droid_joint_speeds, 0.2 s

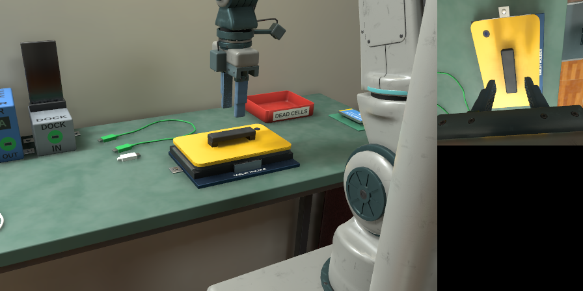R joints 3 9 6 116 -1 55 -84, 469 16 119, 1 0 -100, -100 4 -1, 48. Torso joints 392. Base. Camera -265 424 409, 81 -42 -41, -45 -89 1

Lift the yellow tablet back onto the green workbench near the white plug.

[0.00, 0.22, 0.01, 0.18, -0.04, -0.39, -0.05, 0.57, 0.000, 0.000, 0.000, 0.00]
